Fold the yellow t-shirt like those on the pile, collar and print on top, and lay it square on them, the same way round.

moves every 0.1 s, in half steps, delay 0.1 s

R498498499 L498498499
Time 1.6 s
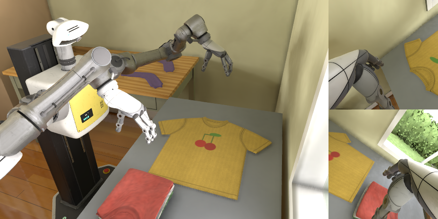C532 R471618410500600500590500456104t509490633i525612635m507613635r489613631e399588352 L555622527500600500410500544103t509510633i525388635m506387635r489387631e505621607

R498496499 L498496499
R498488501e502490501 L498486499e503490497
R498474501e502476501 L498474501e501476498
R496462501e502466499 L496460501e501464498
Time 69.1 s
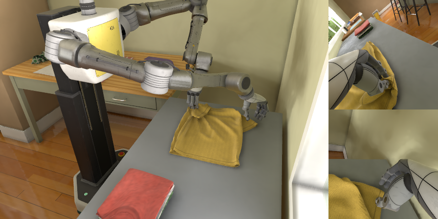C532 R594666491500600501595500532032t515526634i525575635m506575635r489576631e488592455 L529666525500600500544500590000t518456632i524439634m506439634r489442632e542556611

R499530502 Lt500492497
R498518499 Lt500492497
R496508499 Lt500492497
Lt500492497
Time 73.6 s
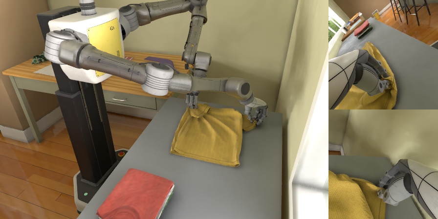C532 R596670490503600501595497530000t518545632i525560635m506561634r489558631e488596459 L528666526500600500544500590000t518456632i524439634m506439634r489442632e542556612

R502486494504506493500t500508497 L484498504t500492497
R504492493502506492500t500508498 L486500504t500492497
R505494491503506490500t500508498 L486500504t500492497
R507496492503508490500t500508497 L484500504t500492497
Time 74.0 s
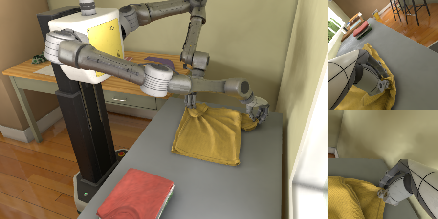C532 R598667489508600502596492526000t518545632i525560635m506561634r489557631e487595456 L526666527500600500544500590000t518456632i524439634m506439634r489442632e542558615

R509494490503508490500t500508497m500497500 L484498504t500492497
R509494492503508490500t500508497i499493498 L486498504t500492497
R509496490503510490500t500508497 L486500504t500492497
R509498490503510490500t500509497r500499500 L486500504t500492497
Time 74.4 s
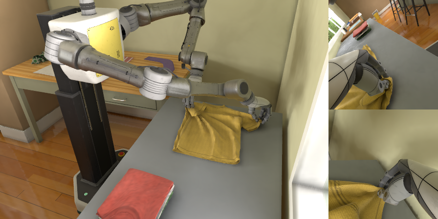C532 R601667487515599503597485521000t518545633i525560635m507560635r489557631e486598455 L524666528500600500544500590000t518456632i524439634m506439634r489442632e541560617

R507498492501508490500t500509497 L487498502t500492497
R504498495t500510497i499493498 L489498501t500492497
R501498496501502496500t500510497m500497499 Lt500492497
R499496498t501510496 Lt500492497
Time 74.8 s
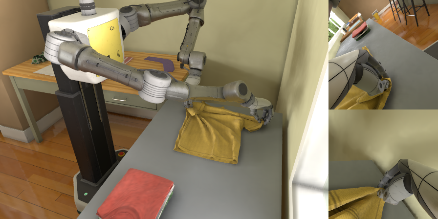C532 R603667486520598503597480516000t518544633i525560635m507560635r489556631e485601456 L522666529500600500544500590000t518456632i524439634m506439634r489442632e541561619

Rt501511496i498492497m500496498r500499500 L496500501t500492497
Rt501511496 Lt500492497
Rt501511496 Lt500492497
Rt501511496 Lt500492497
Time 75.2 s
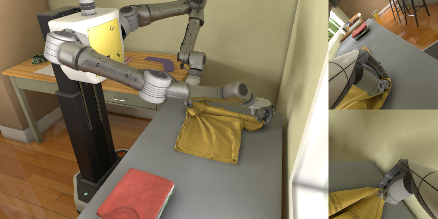C532 R603667486520598504597479516000t518544633i525559635m507559635r489555631e485601456 L522666529500600500544500590000t518456632i524439634m506439634r489442632e540561619

Rt501511496 L496498499t500492497
Rt501511496 Lt500492497
Rt501511496 Lt500492497
R494498498t501511496 Lt500492497
R493500496499500502500t501511496 L498498499t500492497
R488504492498500506500t501511496 L500500500t500492497
R484504491497500510500t501511496 L502500501t500492497
R483506488498500512500t501511496 L504500501t500492497
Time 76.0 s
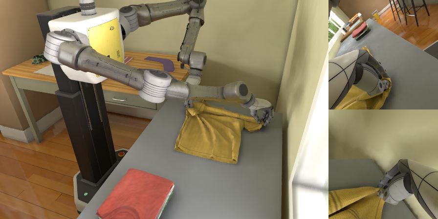C532 R602668485518598503597482516000t518544633i524560635m507559635r489555631e485601456 L523666529500600500544500590000t518456632i524439634m506439634r489442632e541561619

R483506488498500514500t501511496 L504500501t500492497
R484504491499500510500t501511496 L501500502t500492497
R487500496498500506500t501511496i499492497 Lt500492497
R490500497499500504500t500506498i499496498m499500499r499504501 L496500499t500492497
